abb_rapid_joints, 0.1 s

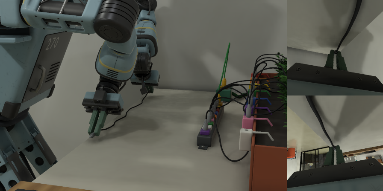R joints 113 15 -131 120 89 -99 24, 294 -231 29, -10 -74 -67, 99 -12 -1, 8. L joints 117 38 -136 123 62 -100 -4, 369 357 29, 9 74 -67, -99 12 1, 10. Torso joints 435. Base. Camera 606 -1312 386, -15 96 -22, 99 15 0
T_ROB_R: MoveAbsJ [113.4,15.1,-130.5,120.2,88.8,-99.2,24.2], vmax, fine, tool0;
T_ROB_R: g_MoveTo 8.5;
T_ROB_L: MoveAbsJ [117.1,37.9,-136.2,122.5,61.8,-100.1,-4.4], vmax, fine, tool0;
T_ROB_L: g_MoveTo 10.2;
Set_torso [435.3];
Set_base [0.0,0.0,0.0];

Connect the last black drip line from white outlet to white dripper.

T_ROB_R: MoveAbsJ [118.0,16.5,-126.9,122.3,93.3,-101.9,22.4], vmax, fine, tool0;
T_ROB_R: g_MoveTo 0.0;
T_ROB_L: MoveAbsJ [121.5,37.9,-132.7,124.7,67.0,-103.4,-6.2], vmax, fine, tool0;
T_ROB_L: g_MoveTo 0.3;
Set_base [-0.1,0.0,0.0];
